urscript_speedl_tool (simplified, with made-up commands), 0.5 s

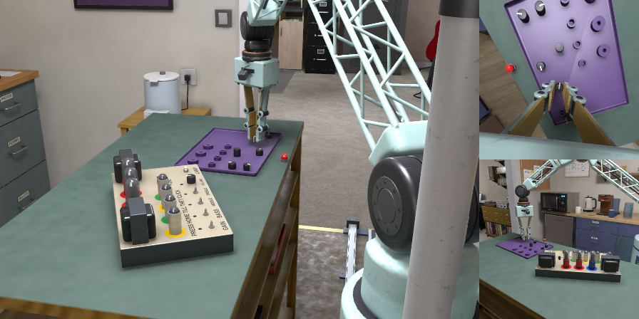R 49 544 1617, 0 100 1, -73 -1 69, 22. Base. Camera 595, 0 37 93, 100 1 0

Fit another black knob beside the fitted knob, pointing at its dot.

speedl(in_tool([0.129, -0.059, -0.119, 0.00, 0.00, 0.21]), a=5)
rq_move(255)
set_base([0.000, 0.000, 0.000])
